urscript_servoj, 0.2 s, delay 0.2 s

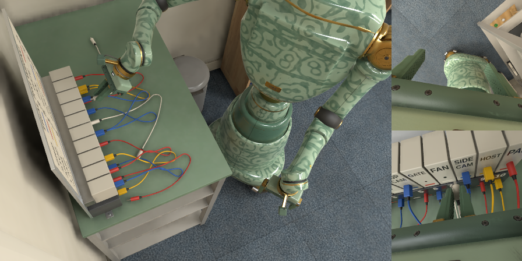R joints 17 56 -13 112 49 -95 89, 505 -481 998, 58 -41 -70, -57 -82 1, 12. L joints 17 -4 -4 90 42 -128 49, 431 198 789, 0 0 -100, 0 -100 0, 110. Torso joints 383. Base. Camera 934 41 2041, -42 -16 -89, -50 87 8
servoj([0.2997, 0.9841, -0.2333, 1.9538, 0.8466, -1.6608, 1.5502]) # right
rq_move(228) # right
servoj([0.2956, -0.0729, -0.0613, 1.5713, 0.7382, -2.2361, 0.8616]) # left
rq_move(0) # left
set_torso([0.383])
set_base([0.000, 0.000, 0.0000])

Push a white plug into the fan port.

servoj([0.3650, 0.8943, -0.3025, 1.8712, 0.7663, -1.6416, 1.5353]) # right
rq_move(255) # right
set_base([0.000, 0.000, 0.0004])
